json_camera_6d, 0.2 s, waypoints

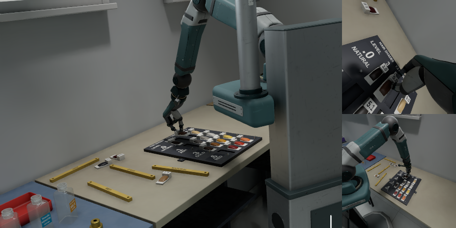R 30 66 1741, 39 88 27, -78 16 60, 7, tips 15 31 124, 16 61 125, 6 45 65. Base. Camera 582, -11 -96 -26
{"arm": {"position": [0.030, 0.066, 1.741], "rotation": [-0.485, 0.445, -0.753, -0.782, 0.164, 0.601], "gripper": 0.007, "thumb": [0.015, 0.031, 0.124], "index": [0.016, 0.061, 0.125], "middle": [0.006, 0.045, 0.065]}, "base": [0.000, 0.000, 0.000]}

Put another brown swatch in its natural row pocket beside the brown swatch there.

{"arm": {"position": [0.027, 0.070, 1.750], "rotation": [-0.405, 0.493, -0.770, -0.822, 0.171, 0.543], "gripper": 0.000, "thumb": [0.016, 0.038, 0.123], "index": [0.016, 0.055, 0.124], "middle": [0.006, 0.045, 0.065]}, "base": [0.000, 0.000, 0.000]}
